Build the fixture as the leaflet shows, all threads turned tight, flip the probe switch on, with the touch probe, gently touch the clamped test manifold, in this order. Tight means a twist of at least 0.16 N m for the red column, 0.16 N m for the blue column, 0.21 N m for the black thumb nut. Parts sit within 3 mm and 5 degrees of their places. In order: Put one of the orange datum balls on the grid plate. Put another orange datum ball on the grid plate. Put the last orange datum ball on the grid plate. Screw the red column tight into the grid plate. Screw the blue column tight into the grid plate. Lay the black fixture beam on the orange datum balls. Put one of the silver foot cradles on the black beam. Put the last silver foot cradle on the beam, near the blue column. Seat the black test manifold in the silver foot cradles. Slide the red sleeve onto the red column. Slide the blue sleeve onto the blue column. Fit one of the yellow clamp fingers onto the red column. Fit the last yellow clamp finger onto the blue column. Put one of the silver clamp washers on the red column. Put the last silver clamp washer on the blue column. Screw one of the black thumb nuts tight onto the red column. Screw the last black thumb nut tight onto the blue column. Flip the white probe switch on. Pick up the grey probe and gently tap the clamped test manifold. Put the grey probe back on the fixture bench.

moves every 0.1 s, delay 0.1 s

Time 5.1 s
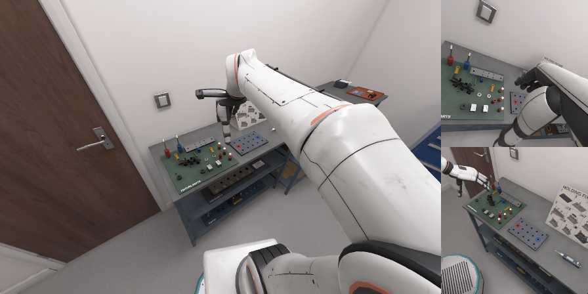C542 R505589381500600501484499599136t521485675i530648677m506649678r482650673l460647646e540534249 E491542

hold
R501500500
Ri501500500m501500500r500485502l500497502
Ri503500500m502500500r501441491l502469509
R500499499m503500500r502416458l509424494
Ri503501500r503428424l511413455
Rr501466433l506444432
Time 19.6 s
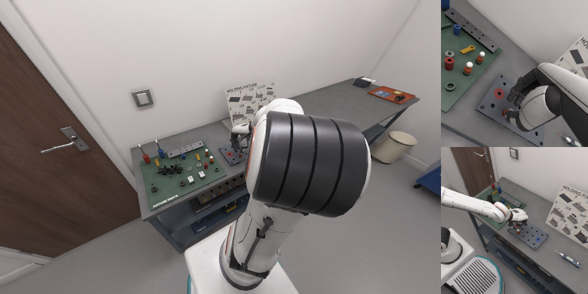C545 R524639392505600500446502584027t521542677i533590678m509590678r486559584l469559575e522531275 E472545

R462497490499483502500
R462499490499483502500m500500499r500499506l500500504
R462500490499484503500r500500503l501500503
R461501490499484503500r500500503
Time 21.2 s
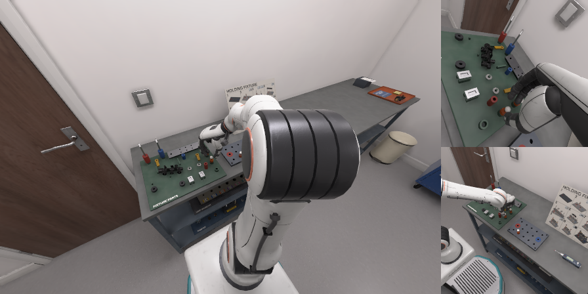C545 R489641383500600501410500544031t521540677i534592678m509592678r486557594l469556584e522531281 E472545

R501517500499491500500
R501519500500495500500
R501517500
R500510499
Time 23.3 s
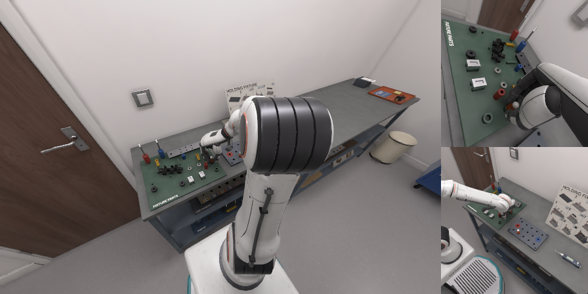C545 R489651383500600500405500532011t521547677i534579678m509581678r486557592l470556583e522533290 E472545

Rt501511497i499494498m499495498r500500496l501501496
Rr500500496
Rr500500496l501501497
Ri498493498m500496498r499501496l500501497
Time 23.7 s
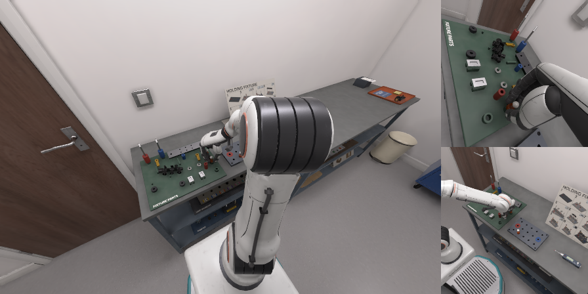C545 R489651383500600500405500532010t521548677i534579678m508580678r486557587l470557578e522533290 E472545

R500498499t502511497r499501496l500501497
R500489499
R502480501r500501496l500501497
R511480510500504500500t502512497i498492497
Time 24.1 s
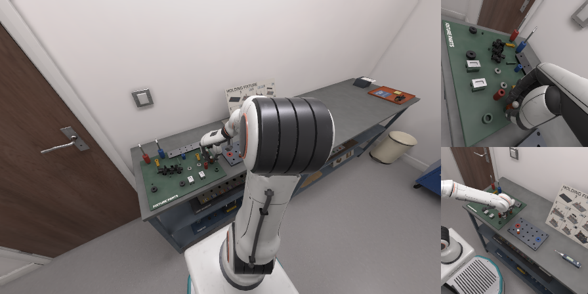C545 R489649383500600500405500532010t521548677i534579679m509580678r486558583l470558575e522532289 E472545

R521485521500508500500i498493497r500502498l500501498
R530493529500511500500t502513496i498492497m500495498r500502499
R536498534500513500500t502515496i498491497
R540501535500514500500r499502499
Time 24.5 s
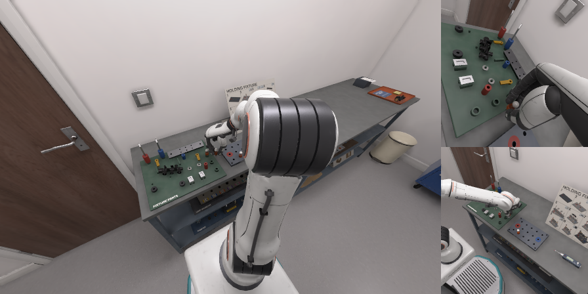C545 R499643393500600500410500544010t521549676i534579678m509580678r486560580l469560573e524533293 E472545

R543501534501516500500m500494497
R545501528501517500500t503515496
R548501520501518500500
R551501510502518499500
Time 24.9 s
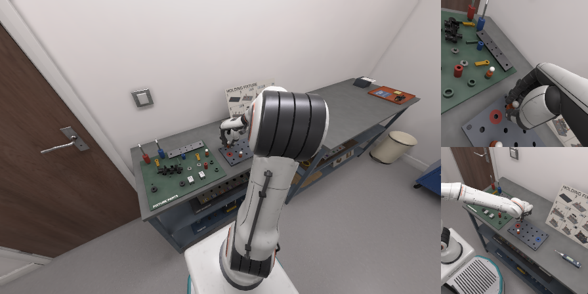C545 R515644405498600499421499562009t521549677i534578679m509580678r485561580l469560572e527535298 E472545

R553502501501518499500
R553501494501518499500
R550502491501517499500
R536507491501513499500
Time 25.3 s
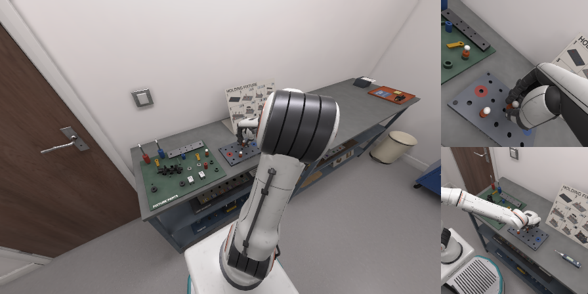C545 R538645407498600501441498581009t521549677i534579679m509580678r485561580l469560572e530535297 E472545

R523513493500508499500i497490496
R510509497500504498500
R502503499
R499499499
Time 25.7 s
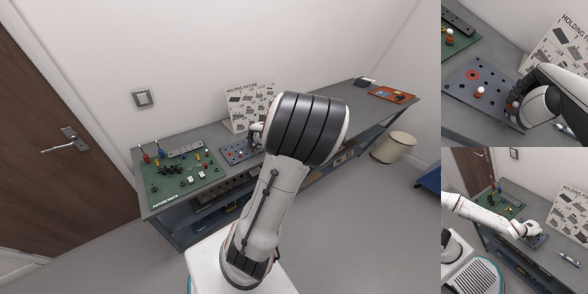C545 R550648405497600501453498588009t521549677i534578678m509580678r485561580l469560572e532535296 E472545

hold
hold
R500502499499500501500
R501505499498500502500
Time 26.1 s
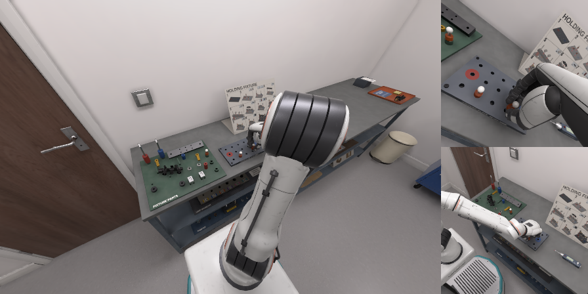C545 R550648405499600502453498588009t521549677i534579678m509580678r485561580l469560572e532534296 E472545

R501506499
R500505499
hold
R500500499500500500500
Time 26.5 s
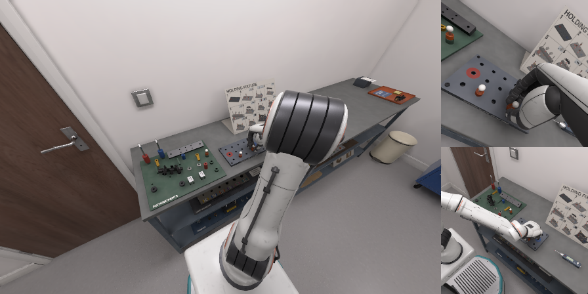C545 R550651405497600500453499588009t521549677i534579678m509580678r485561580l469560572e533535298 E472545

R500499499t504515496i498489496m499495498
hold
hold
R500503500
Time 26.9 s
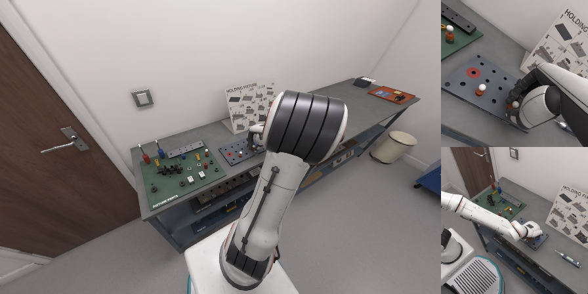C545 R550651405497600500453499588009t521549677i534578678m508580678r485561580l469560572e533535298 E472545

R500506499
R499504499
hold
hold
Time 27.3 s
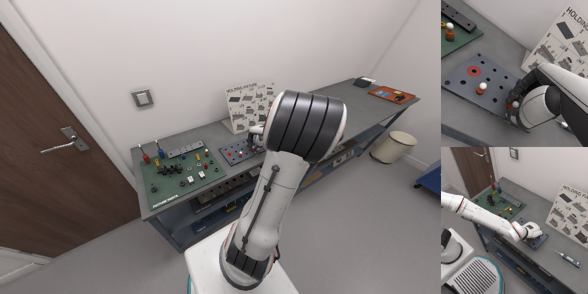C545 R550653405497600500453499588009t521549677i534578678m508580678r485561580l469560572e534535299 E472545

hold
Rt502507498i499494498m500498499
Rt501500500i500499500m500499500
Rt500499500i500501500m500501500
R500498499t500499500i499502500m500502500
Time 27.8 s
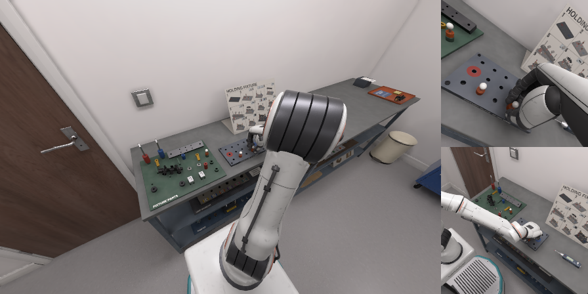C545 R550653405497600500453499588011t521547677i535579679m508580678r485561580l469560572e533535299 E472545

R499489499t500498500i499502500m500503500
R497478499500501500500t500498500i500503500m500503500
R488472498500503500500t500493500i500511500m500509500r500497504l501497503
R477473497500505500500i500512500m500510500r501496505l500498504
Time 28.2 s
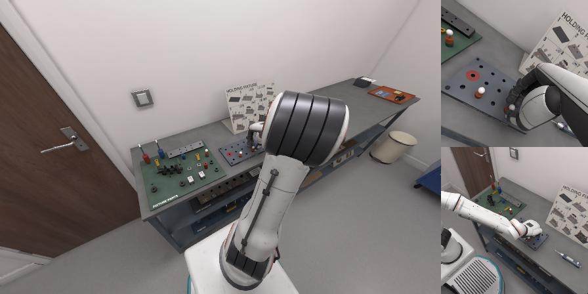C545 R548645404496600500455499589019t521544677i534584679m508585678r485560580l469559573e531534294 E472545

R463481495499508499500i500509499r500499507l501497508
R453490494499511499500r500499505l500499505
R449496493500512499500t501500500
R451497493500511499500m501500500r500500503l501500502
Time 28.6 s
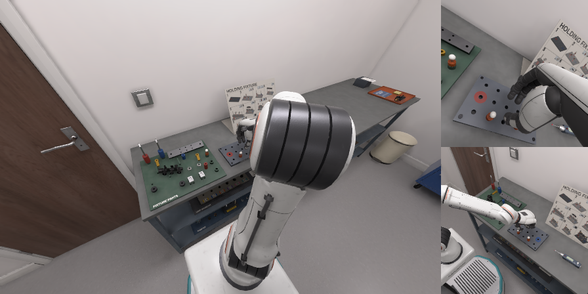C545 R532640403497600499467500595032t521540677i534593678m508593678r486558587l469556580e525532285 E472545

R456497494500510500500r500500503l501500502
R461497495501509500500r500500503l501500502
R464497495500508500500r500500503l500500503
R465498495500508500500r500500503
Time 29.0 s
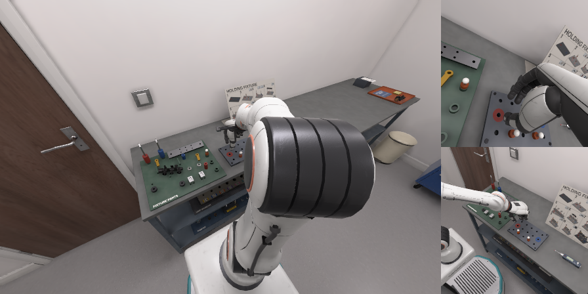C545 R513639400499600500482500598032t522540677i534593678m509593678r486557591l469556582e522531276 E472545

R465498495500508500500
R465498495500508500500l501499501
R465498495500508500500
R464498495500508500500
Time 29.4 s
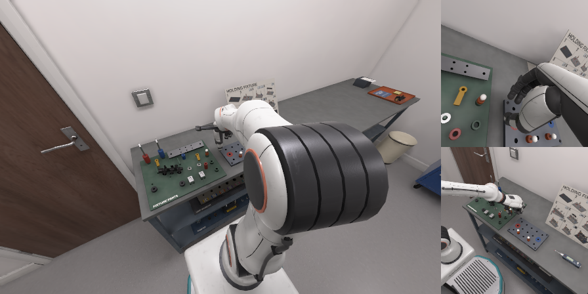C545 R498638398500600500494500600032t522540677i534593678m509593678r486557593l470556585e522531273 E472545

R464499495500508500500
R469504496500507500500
R477508498500506501500
R488507499
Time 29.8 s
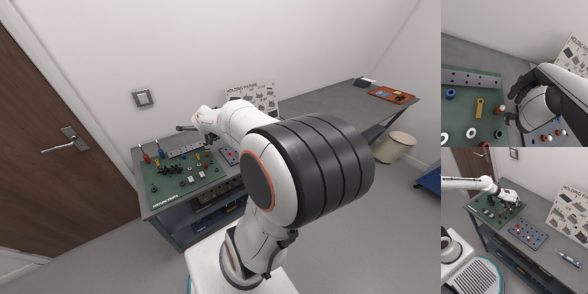C545 R484639396501600500506500600032t522540677i534593678m509593678r486557593l470555585e522531276 E472545

R497503499
R501500499500500500500
R501500499
hold
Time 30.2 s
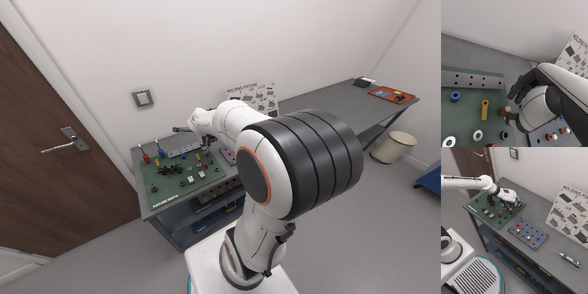C545 R482641396500600500508500600032t522540677i534593678m509593678r486557593l470555585e521531277 E472545

R501501500
R501509500
R501520500
R501524500
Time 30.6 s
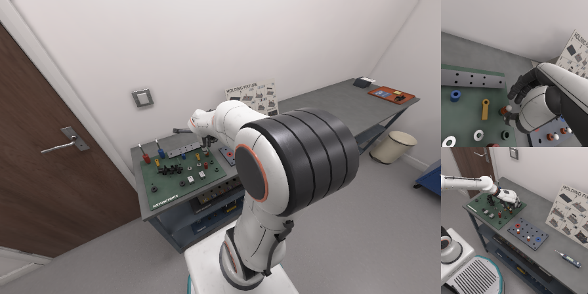C545 R482644396500600500508500600032t522540677i534593678m509593678r486557593l470555585e520531278 E472545

R501521499
R501513499500500501500
hold
hold
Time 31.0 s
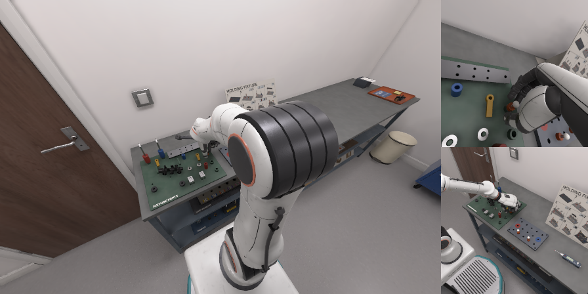C545 R482651396500600500508500600032t522540677i534593678m509593678r486557593l470555585e519532283 E472545

R500499499t500504500i499499501m500498500
Rt500506500i499496501m500495500
Rt500506500i500495500
Rt500506500i500493500m500495500
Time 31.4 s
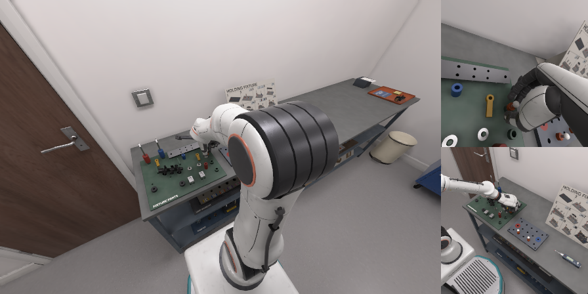C545 R482651396500600500508500600023t522545677i533590679m509589678r486557593l470555585e519532283 E472545

Rt500505500i500493500m500495500
Rt499505500i500494500m500495500
Rt499506500i500493500m500495500
Rt500500499i500493500m500495500
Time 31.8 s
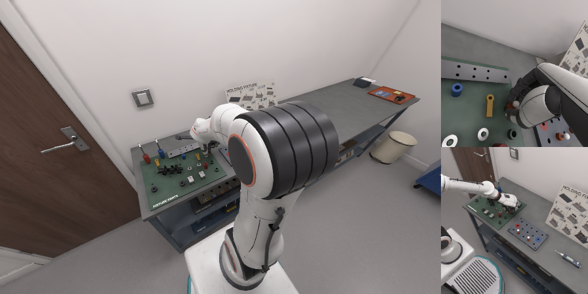C545 R482651396500600500508500600013t522549677i534583679m509584678r486557593l470555585e519532283 E472545

Rt500505498i500498499m500498499
Rt501511497i499497498m499496498r500500498l500501497
Rt502518495i498496497m499495497r500500496l501500496
Rt502517495i498493497m499494497r500500496l501501496
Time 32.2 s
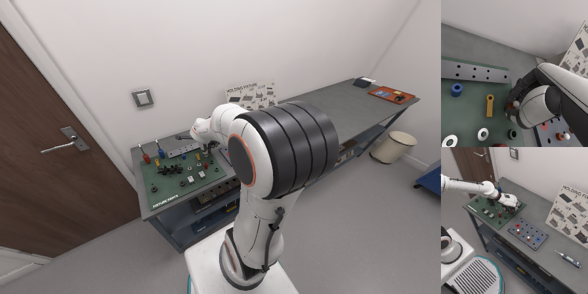C545 R482651396500600500508500600011t521550677i534581678m509583678r486557592l470556583e519532283 E472545

Rt501517495i498492497m500493497r500500496l501501496
Rt501516495r500500496l501501496
Rr500501496
Rr500501496l500501497
